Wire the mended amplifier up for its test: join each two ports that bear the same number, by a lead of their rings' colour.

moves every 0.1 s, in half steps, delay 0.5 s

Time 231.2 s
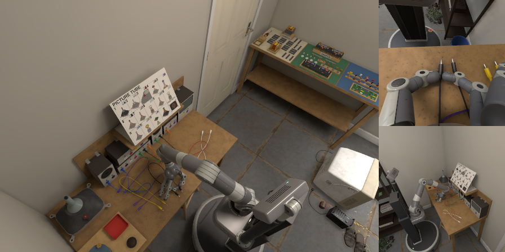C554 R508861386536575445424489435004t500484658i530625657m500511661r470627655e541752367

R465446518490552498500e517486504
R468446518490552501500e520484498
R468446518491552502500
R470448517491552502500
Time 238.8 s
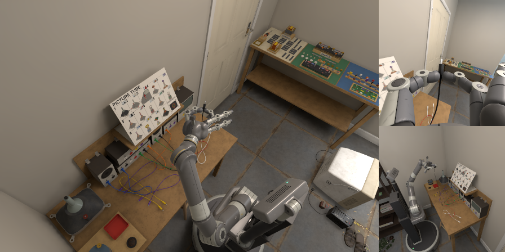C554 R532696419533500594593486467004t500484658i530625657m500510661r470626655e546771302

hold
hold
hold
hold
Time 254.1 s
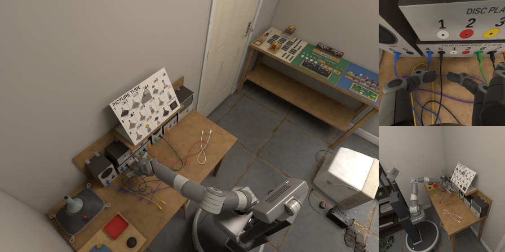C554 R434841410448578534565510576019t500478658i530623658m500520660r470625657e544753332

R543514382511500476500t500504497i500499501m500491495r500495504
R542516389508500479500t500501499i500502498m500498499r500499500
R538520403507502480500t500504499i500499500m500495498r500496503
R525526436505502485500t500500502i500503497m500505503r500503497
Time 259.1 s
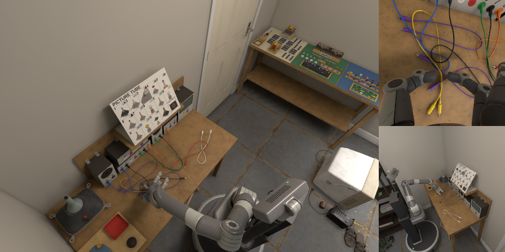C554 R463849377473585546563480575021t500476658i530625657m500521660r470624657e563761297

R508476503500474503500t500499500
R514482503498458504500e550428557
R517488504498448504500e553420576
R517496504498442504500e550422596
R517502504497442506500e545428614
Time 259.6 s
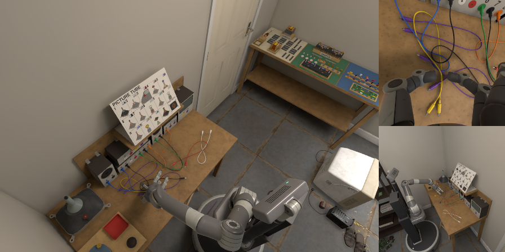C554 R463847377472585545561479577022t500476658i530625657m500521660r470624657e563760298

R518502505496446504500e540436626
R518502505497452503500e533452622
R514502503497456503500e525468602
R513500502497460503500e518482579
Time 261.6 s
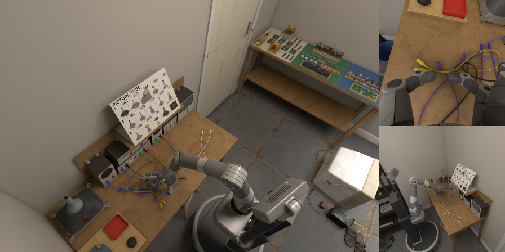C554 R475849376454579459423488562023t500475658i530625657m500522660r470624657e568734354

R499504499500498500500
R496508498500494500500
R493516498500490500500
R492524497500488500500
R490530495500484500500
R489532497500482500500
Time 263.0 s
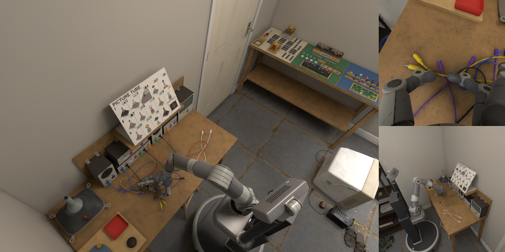C554 R472860374463579451413488547023t500475658i530625657m500522660r470624657e553742356

R499510496t500500501m500499500r500497502
Rr500497503
Rt500499502r500498501
Rr500498502
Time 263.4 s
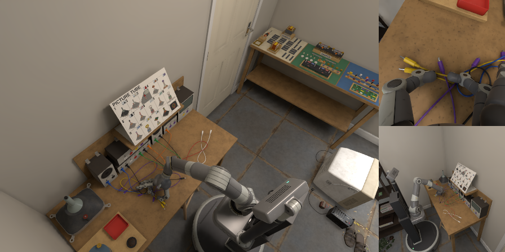C554 R470863370463579451413488547023t500476657i530625657m500522660r470626655e551743354

Rr500499501
Rt500499502r500500499
Rm500499500r500498501
Rt500499503r500499501
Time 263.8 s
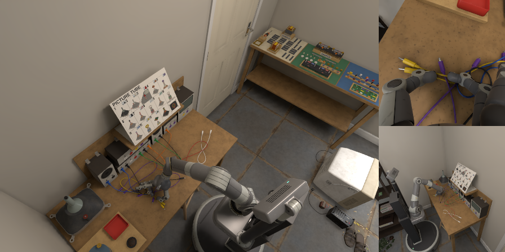C554 R470863370463579451413488547023t500476657i530625657m500522660r470625656e551743354

Rr500501499
R496508493m500499500
R493506490r500499500
R491504484r500500499
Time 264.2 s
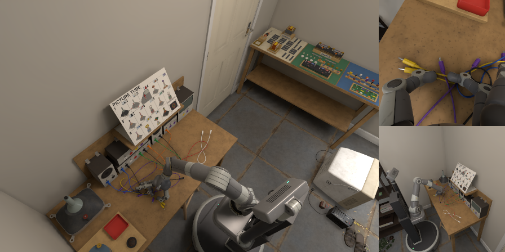C554 R470863370463579451413488547022t500476657i530625657m500522660r470625656e551743354

R489506483m500499500r500501498
R491508484t500498502r500503496
R493510487r500504495
R496512490r500505493
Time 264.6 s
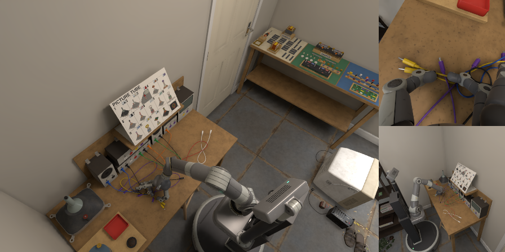C554 R469863370463579451413488547022t500476658i530625657m500522660r470625657e551743354

Rr500506492
R496512493r500507491
Rt500497502r500508490
Rr500508489
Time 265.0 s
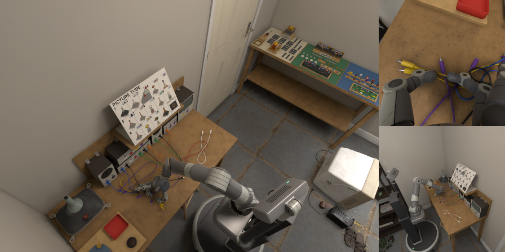C554 R468863367462579451413488548021t500477658i530625657m500521660r470623658e551743353

R497510494r500508490
Rt500502502m500495500r500501498
Rt500504501r500497503
Rt500499501m500495500r500496504
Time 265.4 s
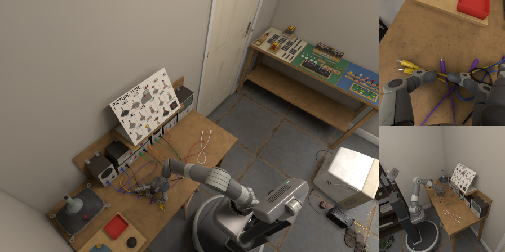C554 R467863367463579451413488547021t500477658i530625657m500521660r470625656e550744353

R496510496501500501500m500494500
R497510497
Rm500494499
Rm500494499
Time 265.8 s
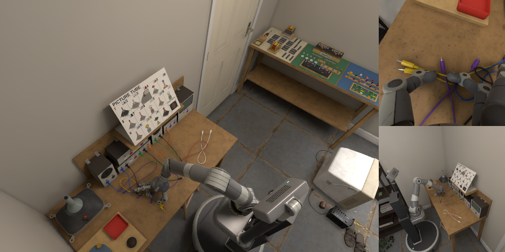C554 R467863367463579451413489547021t500477657i530625657m500521660r470629652e550744353

Rm500494499
Rm500494499
Rm500494499
Rm500494499
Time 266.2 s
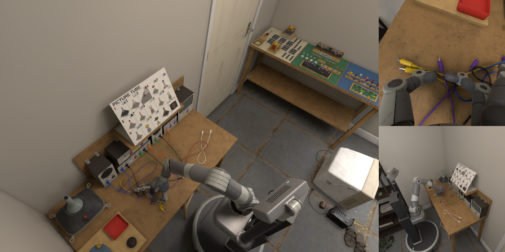C554 R467863367463579451413488547015t500477657i530625657m500516661r470625656e550744353

Rt500501501m500498499
Rt500509497i500496503m500486491r500497502
Rt500518492i500493506m500474481r500494505
Rt500523488i500493506m500468473r500490508
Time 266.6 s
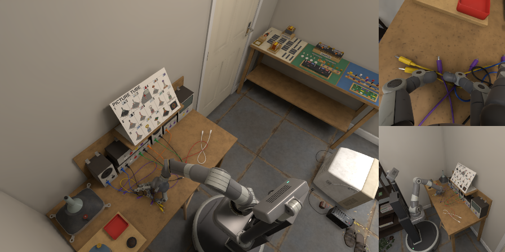C554 R467863367462579451413488547011t500477656i530625657m500512661r470625656e550744353

Rt500521488i500492506m500473478r500489509
Rt500521488i500492506m500473478r500488509
Rt500521487i500492506m500472478r500489509
Rt500522487i500492505m500471477r500490508
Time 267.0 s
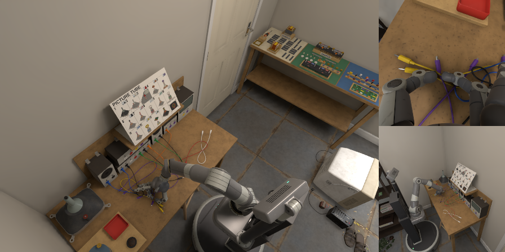C554 R467863366463579451413488547006t500478656i530624657m500508659r470625657e550744353

Rt500523486i500492505m500470476
Rt500523485i500492505m500470475r500491507
R502508496t500522486i500495503m500471476r500492506
R502504496t500513492i500505497m500485488r500498502
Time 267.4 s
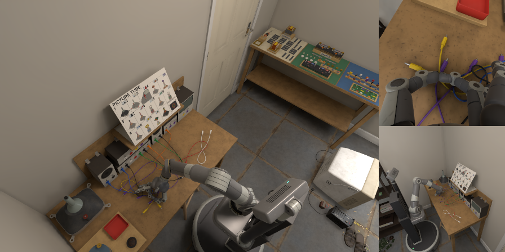C554 R467863367461579452413486547000t500483656i530614665m500501657r470619662e551743353

R502502496t500499499i500516489m500507499r500504496
Rt500493501i500516489m500519502r500505496
R500500497t500491502i500515488m500521503r500506495
R500490500t500493501r500506494
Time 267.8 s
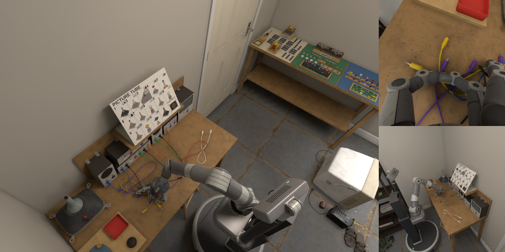C554 R467863367461579453413485547000t500484658i530605671m500502658r470617663e551743353

R503476503m500505501r500506494
R505460509t500499499r500503497
R511450517r500501499
R519452529m500499500r500499501e525484507
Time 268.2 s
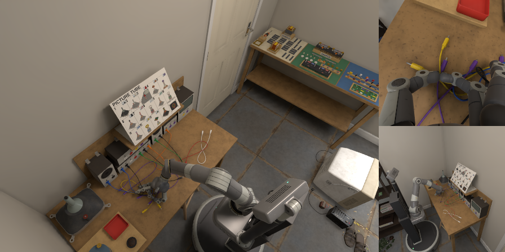C554 R467863366462579452413486547001t500483657i530616664m500508657r470619662e551743353

R520462533
R515476525
R508486514
R503494506
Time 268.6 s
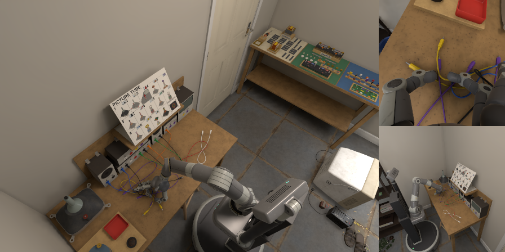C554 R468858367463579451413488547022t500477658i530624657m500522660r470626656e554741353

hold
hold
R504502502
R513502505
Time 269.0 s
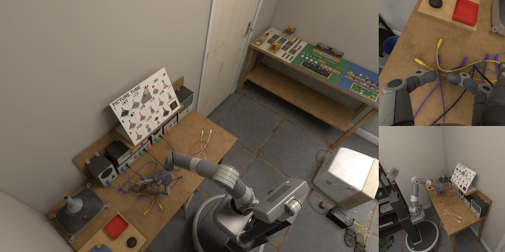C554 R471850372463579451413488547021t500477658i530624657m500521660r470625657e559738355

R522502509
R531502513
R539502516
R543504517
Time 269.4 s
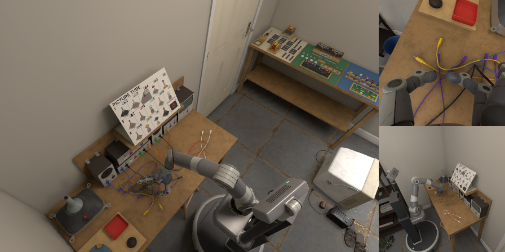C554 R472849374463579451413488547021t500476658i530624657m500521660r470625657e560738355

R540504517
R533504513
R524502508
R514500506
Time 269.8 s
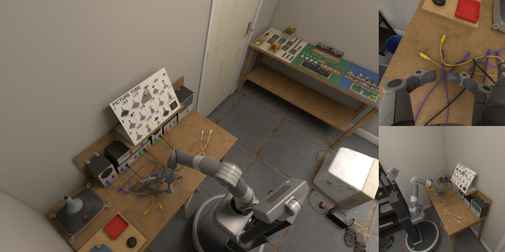C554 R477849376463579451413488547021t500477658i530624657m500521660r470625657e562737356

R507500505
hold
hold
hold
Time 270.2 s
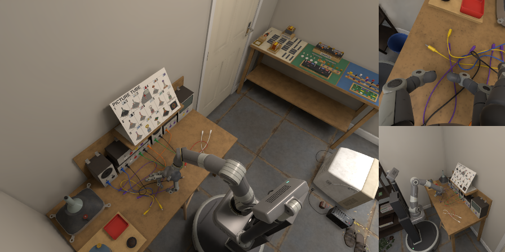C554 R485850379462579451413488547021t500477658i530624657m500521660r470625657e567734359

hold
R497492494500502500500
R489486485499504501500
R476488468499512501500
R460496450497520500500
R448498431496526501500e513496469
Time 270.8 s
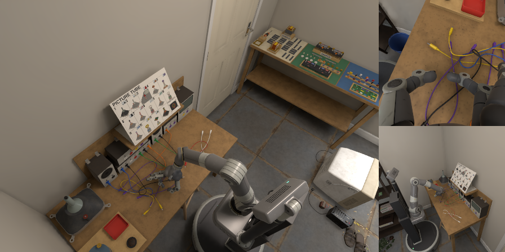C554 R487850380463579451413488547021t500477658i530624657m500521660r470625657e568734359

R441498424496528504500e514496465
R445496428498526504500
R454498441497524503500
R469504460497516503500
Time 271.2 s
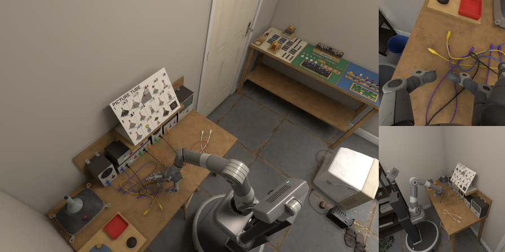C554 R484848376460578452415488551021t500477658i530624657m500521660r470625657e570733358

R481510477500508503500
R492506491
hold
hold
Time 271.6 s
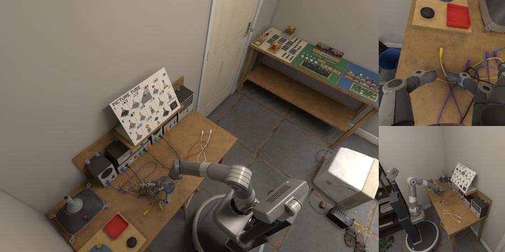C554 R472847361451577459427489567021t500477658i530624657m500521660r470625657e573732351

R500500500
hold
R494504497500502500500
R490510493500504500500
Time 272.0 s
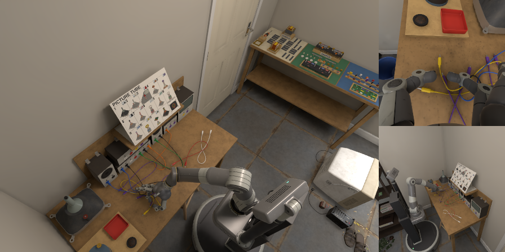C554 R467849355447576462432489573021t500477658i530624657m500521660r470625657e572733349

R484520485500506500500
R480528481500508500500
R474534475500510500500
R471538475500512500500
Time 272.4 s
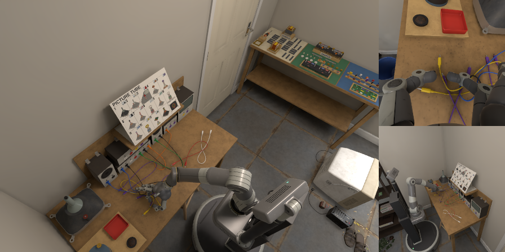C554 R467849355446576462432488573021t500477658i530624657m500521660r470625657e572733349

R478542482500510500500
R488542490
R496530496
R499518499e486510488
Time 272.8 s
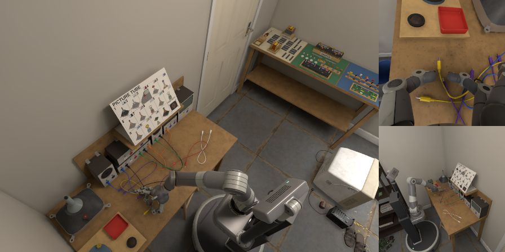C554 R463854351445576465436489576021t500477658i530624657m500521660r470625657e568734346

R500510497r500498502
Rr500497503
Rr500496504
Rt500499502r500495505
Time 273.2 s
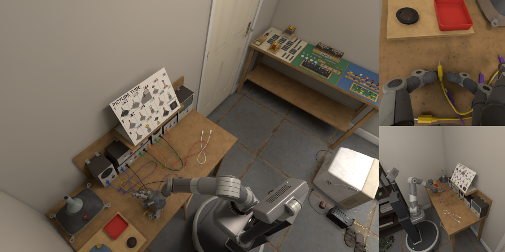C554 R458863348443576468440489579021t500477658i530624657m500521660r470626656e561739342

Rt500503502m500496500r500496504
Rm500495500r500497503
Rt500504501m500495500
Rt500503501m500495500
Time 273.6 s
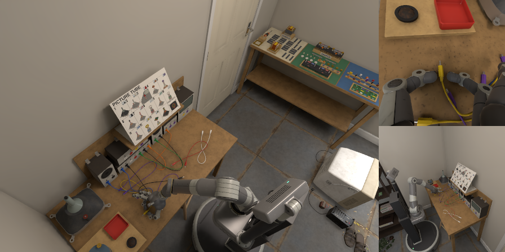C554 R459864348443576468441488580020t500477657i530624657m500521660r470628654e560740340

Rt500503501m500495500
Rt500503501m500495500
Rt500503501m500495500
Rt500500501m500499500
Rt500507496i500498502m500486492r500496504
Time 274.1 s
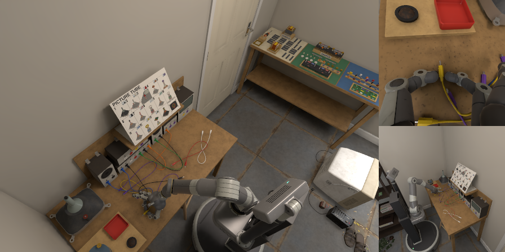C554 R459864348443576469441488580012t500481657i530624657m500516660r470627655e560740340

Rt500516490i500496504m500474481r500492507
Rt500522485i500493506m500466472r500490508
Rt500523485i500492506r500491508
Rt500523484i500492506m500465472r500493506
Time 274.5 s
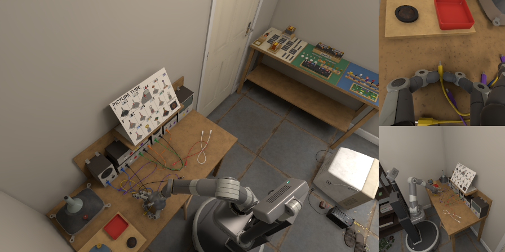C554 R459863348443576469441488580005t500483658i530624657m500512661r470627655e560740340

Ri500492506r500493506
Rt500524483i500492505
Ri500492505m500464471r500493506
Ri500513490r500502499
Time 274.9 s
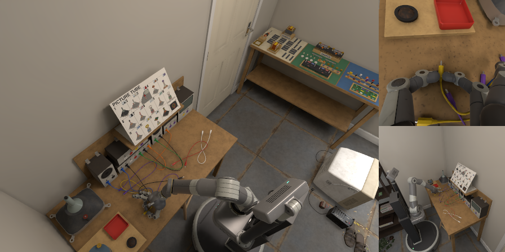C554 R458863348443576469441488580004t500483658i530619661m500511660r470625656e560740340

hold
Rt500524483i500514489
Ri500507494
hold
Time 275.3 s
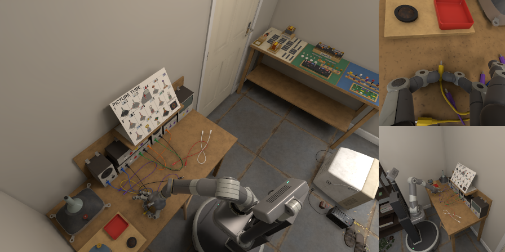C554 R458863348443576469441488580004t500483658i530611667m500511661r470625657e560740340

hold
hold
hold
hold
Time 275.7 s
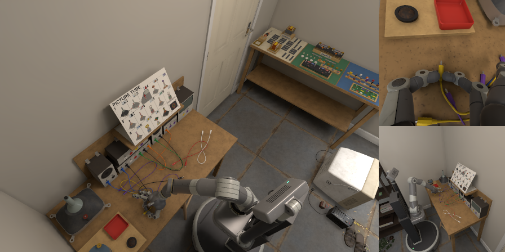C554 R458863348443576469441488580004t500484658i530622659m500511661r470626655e560740340

hold
R497496500
R494482500499500501500
R492456500497500503500
R492434500497500506500
R487412498494500508500
R483394496491498511500
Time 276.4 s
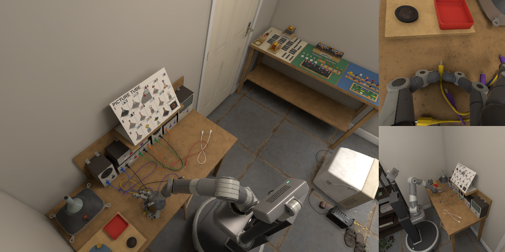C554 R459863348443576468440488579003t500484659i530626656m500511661r470627655e560740340

R480380496489498515500
R478374496486500518500
R478372496486498518500
R479372495486498521500
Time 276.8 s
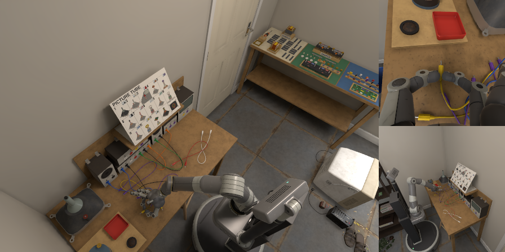C554 R457852347441573467441488580003t500484659i530626656m500510661r470626655e565737343

R478372493486498521500
R479372492486498521500
R476372492485498522500
R478372493485498522500
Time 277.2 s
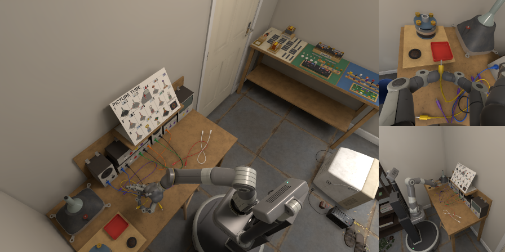C554 R452825346433563460442488581003t500484659i530626656m500510661r470626655e578731350

R478372493485498522500
R478372491486498523500
R476372492485500525500
R478372493483500523500
